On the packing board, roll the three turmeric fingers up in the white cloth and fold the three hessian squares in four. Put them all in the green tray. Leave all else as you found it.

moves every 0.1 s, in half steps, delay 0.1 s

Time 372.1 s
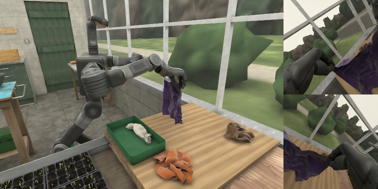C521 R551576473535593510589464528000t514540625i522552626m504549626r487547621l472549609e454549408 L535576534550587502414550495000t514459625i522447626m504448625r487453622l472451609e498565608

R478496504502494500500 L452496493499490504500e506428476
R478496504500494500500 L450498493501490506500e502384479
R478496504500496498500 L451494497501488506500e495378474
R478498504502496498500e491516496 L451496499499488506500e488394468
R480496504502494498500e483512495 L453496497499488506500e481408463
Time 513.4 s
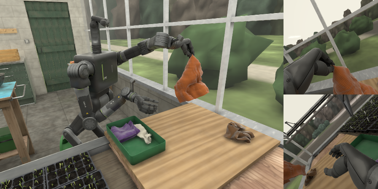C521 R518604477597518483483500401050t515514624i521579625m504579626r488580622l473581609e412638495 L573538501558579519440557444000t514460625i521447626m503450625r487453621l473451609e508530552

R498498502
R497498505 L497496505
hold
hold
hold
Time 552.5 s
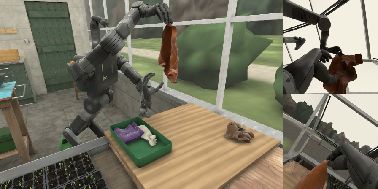C521 R537494482548574453546433441000t515539625i522551626m504547626r488547622l472549609e466515462 L522567484575434507566575506056t515488625i521416626m504417625r487416622l472415609e503602560

L515462493501504504500t500498500i500505500l500504500
L513462495500504502500t500499500i500501500m500501500
L511460496498504502500t500494499i500503499m500502499
L514460497t500500499i500501500m500501500
L512460498t500496500i500504500m500502500
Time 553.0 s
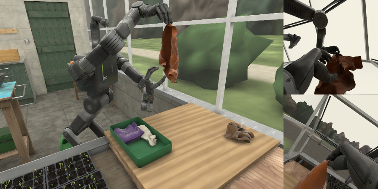C521 R537494482548574453546433441000t515539625i522551626m504547626r488547622l472549609e466515462 L527557481577436505564577504047t515483624i521421625m504422625r487421622l472419609e506597559

L510462500t500502500i500500501m500500501
L510462500m500499500
L508470500t500502500i500499500
L504480501
L501488504
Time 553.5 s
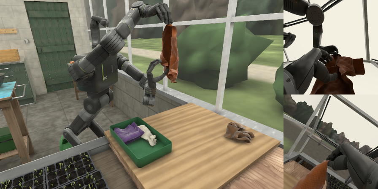C521 R537494482548574453546433441000t515539625i522551626m504547626r488547622l472549609e466515462 L530549481577436505564577504048t515485624i521422626m504421625r487421622l472419609e508593559

hold
L498498502
hold
hold
hold
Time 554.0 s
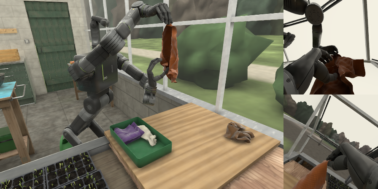C521 R537494482548574453546433441000t515539625i522551626m504547626r488547622l472549609e466515462 L530548481577436504564577504048t515485624i521422626m504421625r487421622l472419609e508593559

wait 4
L498496502t500495500i500506500m500505500r500505500l500504500
hold
L498494502t500495500i500506500m500505500r500505500l500504500
Lt500496500i500506500m500505500r500505500l500504500
L498494502t500496500i500506500m500505500r500505500l500504500e504492501
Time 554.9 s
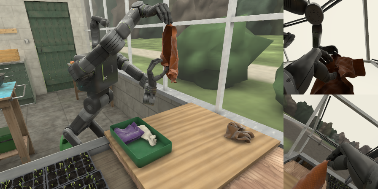C521 R537494482548574453546433441000t515539625i522551626m504547626r488547622l472549609e466515462 L530547481577436504564577504037t515480624i521429626m504427625r487426622l472423609e508593559

Lt500496500i500506500m500505500r500505500l500505500e508486500
L498496502t500496500i500506500m500505500r500505500l500505500
L499496504t500496500i500506500m500505500r500505500l500505500e506488501
L499494504t500496500i500506500m500505500r500506500l500505500
Lt500496500i500506500m500505500r500506500l500505500
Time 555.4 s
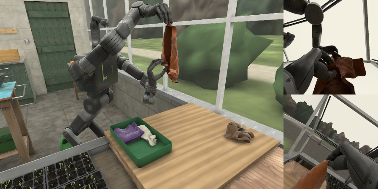C521 R537494482548574453546433441000t515539625i522551626m504547626r488547622l472549609e466515462 L530547481577436504564577504022t515474624i521438626m504435625r487435622l472431609e510590559

L498496502t500496500i500507500m500505500r500506500l501506500
L498496502t500495500i500507500m500505500r500506500l501506500
L498494502t500495500i500507499m500505500r500506500l500506500
L498494502t500495500i500507499m500505500r500506500l500506500
Lt500495500i500506499m500506500r500506500l500506500
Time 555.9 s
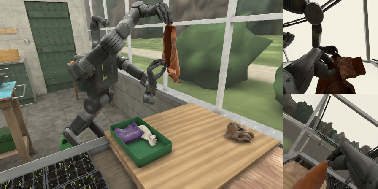C521 R537494482548574453546433441000t515539625i522551626m504547626r488547622l472549609e466515462 L530546481577436504564577504007t515467624i521449626m504443626r487444622l472440609e510590559

L498496502t500495500m500506500r500506500l500506500
L496494503t500494500m500506500r500506499l500506500
Lt500497499m500507499l500506500
L498496502t500492498i499503499m500503499
Lt501488496i499505498m501502498
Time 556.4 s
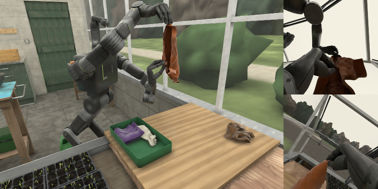C521 R537494482548574453546433441000t515539625i522551626m504547626r488547622l472549609e466515462 L529545481577436505564577504000t515466625i521452625m504451626r487452621l472450610e510590559

Lt501484495i499507497m501502498
hold
hold
Lt502486496
hold
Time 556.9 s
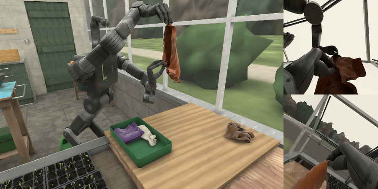C521 R537494482548574453546433441000t515539625i522551626m504547626r488547622l472549609e466515462 L530545481577436504564577504000t514465625i521451625m504451625r487453621l472451610e510590559

hold
hold
hold
hold
hold
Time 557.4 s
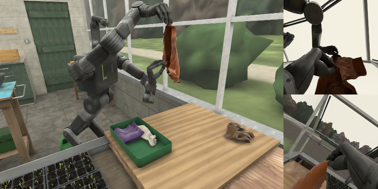C521 R537494482548574453546433441000t515539625i522551626m504547626r488547622l472549609e466515462 L530545481577436504564577504000t514464625i522450625m504451625r487453621l472451610e510590559

hold
hold
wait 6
R497502496500498500500 L500496508501502506500
R496508491500494500500e488502478 L501492516500504512500
R497512482500490500500e477502464 L505490524502508520500
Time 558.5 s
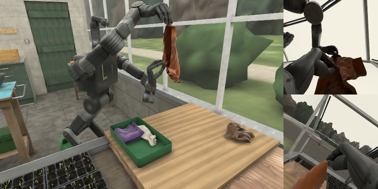C521 R537494481549574454546433442000t515539625i522551626m504547626r488547622l472549609e465515460 L530545482579438503562579503000t514464625i522450625m504451625r487453621l472451610e511590561

R493514475500488500500e477510458 L507490527501508526500e516504531
R495518473502488502500 L508488531501508528500
R495520473502486502500 L508488531501510528500
R497518474500486502500 L508488531501510528500
R495518474500488502500 L508486531501508526500e513500526
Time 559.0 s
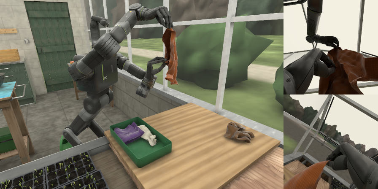C521 R536500474553575460553434447000t515539625i522551626m504547626r488547622l472549609e460520448 L533544488591460495540592500000t514464625i522451625m504451625r487453621l472451610e514593569

R495518474500488500500 L508488531501508528500e515496524
R495518474500488500500 L508488531501510528500
R495518474502486502500 L508488531499510529500
R495516474502486502500 L510488531499508529500
R495520476500488500500 L508492529501508528500
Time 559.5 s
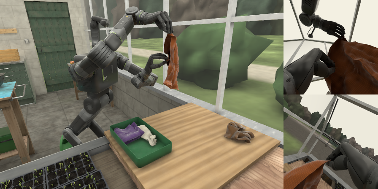C521 R536505466557576468560435454000t515539625i522551626m504547626r488547622l472549609e454528439 L536542496598486487514599499000t514464625i521451625m504451625r487453621l472451610e516594575

R498520478500488500500 L506494529501508528500
R499522482500486502500 L505496527501510526500
R499526484501486504500 L503498526499510527500e500504510
R500528488501486504500 L502500522497510527500e499502504
R502532489501486504500 L501500518495512527500
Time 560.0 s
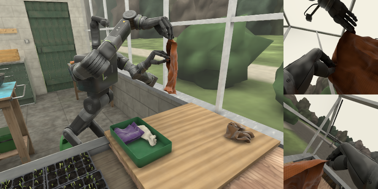C521 R536512461559577475567436461000t515539625i522551626m504547626r488547622l472549609e448536432 L537542502597512478488599499000t514464625i521451625m504451625r487453621l472451610e516596578

R503536493499486506500 L501502516493512528500
R504536497499486506500 L501502514493512526500
R504538499499486506500 L501504514493512526500
R504538499499488506500 L499504516493512526500
R504538499499488506500 L499504515495512527500
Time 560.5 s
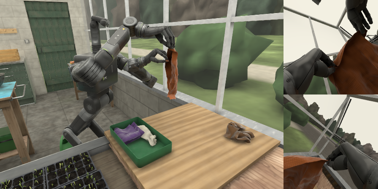C521 R537523459557580482575440471000t515539625i522551626m504547626r488547622l472549609e444544427 L538544505587534465463593496000t514464625i521451625m504451625r487452621l472451610e514599578

R506536499501486506500 L501506514495512527500e497504496
R506538499501486506500 L499506515493512526500e498504498
R504538497499486504500 L499508515493512526500
R504538499499486504500 L501508514493512526500
R504536499501486506500 L501508514495512527500
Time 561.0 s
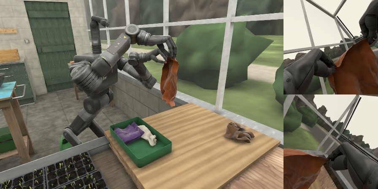C521 R539534458555583489581444481000t515539625i522551626m504547626r488547622l472549609e441551425 L537548507572552453440580497000t514464625i521451625m504451625r487452621l472451610e513601577

R504536499501486506500 L499508515495512527500
R506538499499486506500 L501508514495512525500
R506538499499486506500 L501508514495512525500e505496507
R506536499499486506500 L500508512493512526500e516486517
R504538499499486506500 L501508514493512528500e518486521
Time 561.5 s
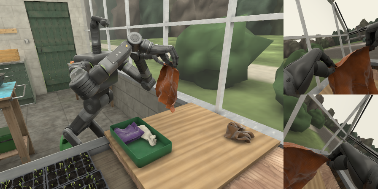C521 R540545457550586496586449492000t515539625i522551626m504547626r488547622l472549609e438556423 L537551510551564443422563502000t514464625i521451625m504451625r487452621l472451610e513601578

R504536499499488506500 L501508514495512525500e516488521
R504528499501490504500 L500506512496508519500e512490520
R502516500500492502500 L500504508496506513500e509492515
R498508500 Le503496507
L499500504500500502500
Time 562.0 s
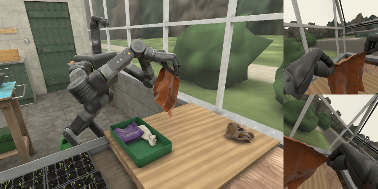C521 R541553456547588500588453501000t515539625i522551626m504547626r488547622l472549609e436559422 L536553512533569436412548506000t514464625i521451625m504451625r487452621l472451610e516599582

R499496504 L498498502
hold
hold
hold
hold
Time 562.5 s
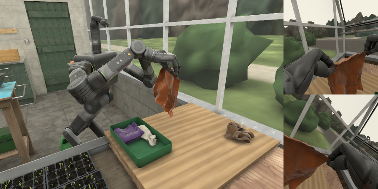C521 R541554456547588500588453501000t515539625i522551626m504547626r488547622l472549609e436559422 L536554512533570436412547506000t514464625i521451625m504451625r487452621l472451610e516599582

R499496504
hold
hold
hold
hold
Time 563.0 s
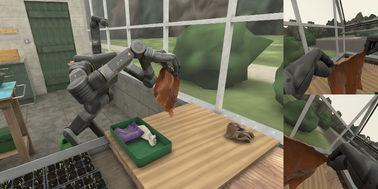C521 R541553456547588500588453501000t515539625i522551626m504547626r488547622l472549609e436559422 L536554512533570436412547506000t514464625i521451625m504451625r487452621l472451610e516599582

hold
L498498502
R496498501 L498498500 B500500502
R493498497500502500500 L498498498500502500500 B500499504
R491498496 L497498494500504500500 B500499506
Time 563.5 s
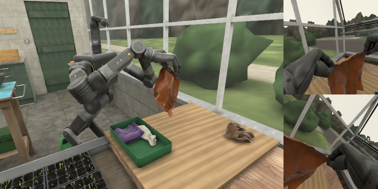C521 R541554456547588501588453501000t515539625i522551626m504547626r488547622l472549609e436559422 L536554512533570437412547506000t514464625i521451625m504451625r487452621l472451610e515599582

R488496492500504500500 L495498493 B500499507
R488496490 L494498491500504500500 B500498509
R486496489498504500500 L494496491498504500500 B500498511
R483498487498506500500 L495496487498504500500 B500498512
R483498485500506500500 L493498487500506500500 B499498513
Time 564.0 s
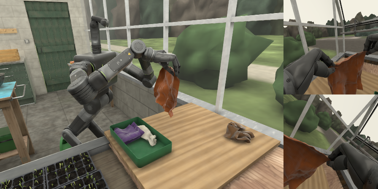C521 R541553456547588500588453501000t515539625i522551626m504547626r488547622l472549609e437559420 L536553511533570436412547506000t514464625i521451625m504451625r487452621l472451610e513599583

R480498483500506500500 L493498485500506500500 B499497515
R478496482500506500500 L490498482500506500500 B500497517
R477496478500508500500 L490498480500508500500 B500497518
R477500478500508500500 L494498479500508500500 B500497518
R475498476500508500500 L492498479500508500500 B500496520
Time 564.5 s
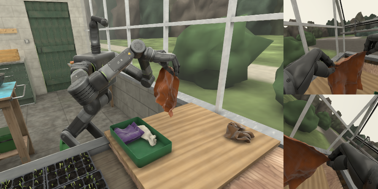C521 R541553456547588500588453500000t515539625i522551626m504547626r488547622l472549609e438559418 L536554511533570436412547506000t514464625i521451625m504451625r487452621l472451610e510599584

R473496477500508500500 L489496476500508500500 B500496521
R471498475500508500500 L489498474500510500500 B499496522
R470498473498510500500 L489498476498510500500e501496494 B499496522
R470496473498510500500 L487498476498510498500 B500496523
R470496473500508500500 L489496476500508498500 B500496523
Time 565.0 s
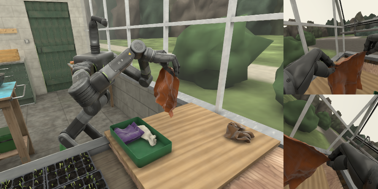C521 R541554456547588500588453500000t515539625i522551626m504547626r488547622l472549609e441559414 L536553511532570436412547506000t514464625i521451625m504451625r487452621l472451610e506598587

R470498471500508502500e459490488 L490498471500510500500 B500496524
R470498471500510502500 L488498472500510500500 B500496524
R468496472500510500500 L487498474500510500500 B500496524
R470498471500510500500 L489500474500510500500 B499496524
R470496471500510500500 L488498472498510500500 B499496524
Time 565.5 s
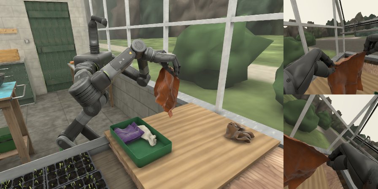C521 R541553456547588500588453500000t515539625i522551626m504547626r488547622l472549609e442557411 L536554511533570436412547507000t514464625i521451625m504451625r487452621l472451610e501597589

R470496473498510500500 L489496474498508500500 B500496523
R468498474498508500500 L489498474500508500500 B500496523
R472498473500508500500 L491498473500510500500 B500496522
R473498475500510500500 L489498476500510500500 B500496522
R473496477500510500500 L490498478500508500500 B500496521
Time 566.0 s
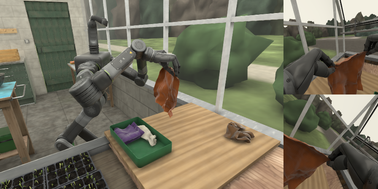C521 R541553456547588500588453500000t515539625i522551626m504547626r488547622l472549609e444556408 L536554511532570436412547506000t514464625i521451625m504451625r487452621l472451610e497597589

R473496477500508500500 L490498478500508500500 B499496520
R475498476500506500500 L490496480500508500500 B499497519
R475498478500506500500 L490496480500506500500 B500497518
R478496482500506500500 L492496481500506498500 B500497517
R482496483500506500500 L495498483500506498500 B500497515
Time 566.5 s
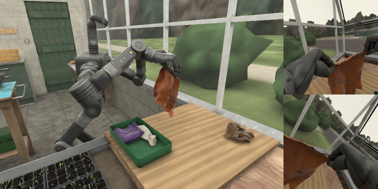C521 R541553456547588500588453501000t515539625i522551626m504547626r488547622l472549609e445555406 L536553511533570437412547506000t514464625i521451625m504451625r487452621l472451610e493596590

R483498485500506500500 L493500485500506500500 B500497514
R483498485500506500500 L491498487498506500500 B500498512
R486498489 L494498489498504500500 B500498511
R486496491498504500500 L494498491500504500500 B500498510
R488498492 L497498493 B499499508
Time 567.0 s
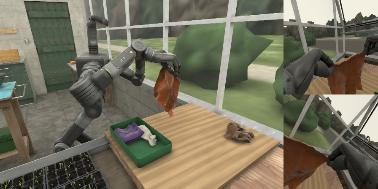C521 R541553456547588500588453501000t515539625i522551626m504547626r488547622l472549609e446554405 L536554511533570436412547506000t514464625i521451625m504451625r487452621l472451610e491596590

R493498493500502500500 L497498494500502500500 B499499506
R493498497500502500500 L496496499 B500499504
B500500503
R498498500 L500498500
hold
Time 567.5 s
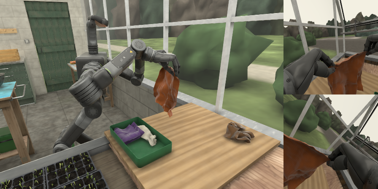C521 R541554456547588500588453501000t515539625i522551626m504547626r488547622l472549609e446554405 L536553511533570437412547506000t514464625i521451625m504451625r487452621l472451610e490596590

hold
L498498502
hold
hold
hold
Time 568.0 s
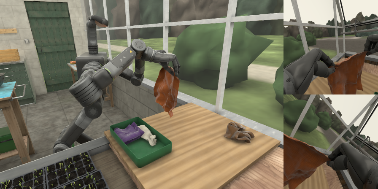C521 R541553456547588500588453501000t515539625i522551626m504547626r488547622l472549609e446554405 L536553511533570437412547506000t514464625i521451625m504451625r487452621l472451610e490596590

L498498502
hold
R499498504 L497498505500498500500
R498500513500496500500 L488502511500494502500e503496507
R499504525500490502500 L477504519502488502500e505492517
R501508535498486502500 L469508528505482503500e509486523
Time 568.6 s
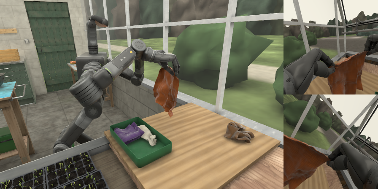C521 R541554459546589502588454504000t515539625i522551626m504547626r488547622l472549609e447554405 L534554513536570439411546502000t514464625i521451625m504451625r487452621l472451610e490595592

R500512541498482502500 L460510536505478503500e511480526
R501514545501480504500 L458514537505478505500e515476526
R501510545501480504500 L458512537505478505500e516468521
R500510543500482502500 L458512537505476505500e515464515
R500510541500484502500 L462510534505478505500e514464511
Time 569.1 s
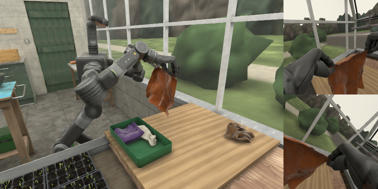C521 R541558470543590509588456519000t515539625i522551626m504547626r488547622l472549609e451555406 L523558523545574450411543484000t514464625i521451625m504451625r487452621l472451610e494588599

R499510535498486502500 L467510527505482503500e511468506
R499506529498488502500 L471504516504488501500e521434524
R501506526500488502500 L472504516505488503500e532360561
R502508530500486502500 L473510528505484505500e520312570
R499510539500484502500 L466512537505478505500e501312547
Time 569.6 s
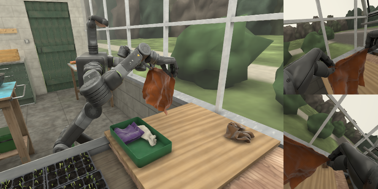C521 R542561478540591514585458531000t515539625i522551626m504547626r488547622l472549609e456556407 L516561529550577460414542473000t514464625i522451625m504451625r487452621l472451610e499561610

R499508537500486502500 L468508535503480506500e488350521
R499506525500490502500 L476506523503486506500e486400501
R500500512500494500500 L486502513501492504500e489448496
hold
hold
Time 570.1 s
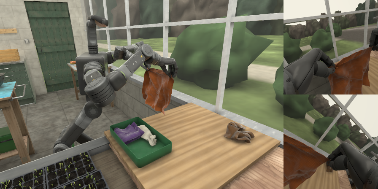C521 R542563484537591517583459538000t515539625i522551626m504548626r488547622l472549609e459557408 L511563535552579468416541463000t514464625i522451625m504451625r487453621l472451610e496537612

hold
hold
hold
hold
hold
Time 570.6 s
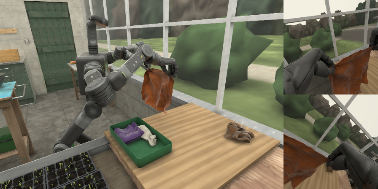C521 R542563484537591517583459538000t515539625i522551626m504548626r488547622l472549609e459557408 L511563535552579468416540464000t514464625i522451625m504451625r487453621l472451610e496537612

hold
hold
hold
hold
hold
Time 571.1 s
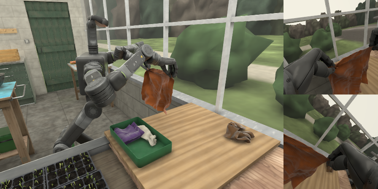C521 R542563484537591517583459538000t515539625i522551626m504548626r488547622l472549609e459557408 L511563534552579468416540464000t514464625i522451625m504451625r487453621l472451610e496537612

hold
hold
hold
hold
hold
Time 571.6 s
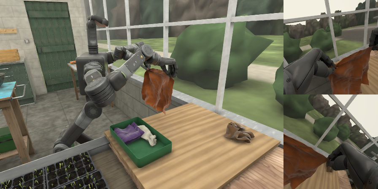C521 R542563484537591517583459538000t515539625i522551626m504548626r488547622l472549609e459557408 L511563534552579468416540464000t514464625i522451625m504451625r487453621l472451610e496537612

hold
hold
hold
hold
hold
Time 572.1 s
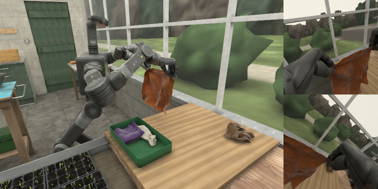C521 R542563484537591517583459538000t515539625i522551626m504548626r488547622l472549609e459557408 L511563534552579468416540464000t514464625i522451625m504451625r487453621l472451610e496537612

hold
hold
hold
hold
hold
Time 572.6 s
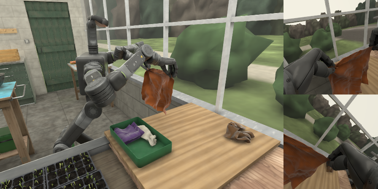C521 R542563484537591517583459538000t515539625i522551626m504548626r488547622l472549609e459557408 L511563534552579468416540464000t514464625i522451625m504451625r487453621l472451610e496537612

hold
R498510500 L498508500e499494496
R498522498498500502500 L500522498e498492492
R499536494 L499536496500500502500e500494492
R501548494498500502500 L501548496e500492490
R501554494498500502500 L501554494500500502500e501492484
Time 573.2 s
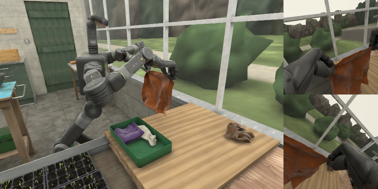C521 R542569483536592516584460538000t515539625i522551626m504548626r488547622l472549609e456558407 L511569533551579468416540464000t514464625i522451625m504451625r487453621l472451610e496536611

R501552494498500502500 L501552496499500504500e503506485
R506550499498500502500 L508550498e507520493
R515548505498500502500 L515548505498500502500
R525544513499500504500 L525544513499500504500
R534534520497500505500 L534534520499500504500
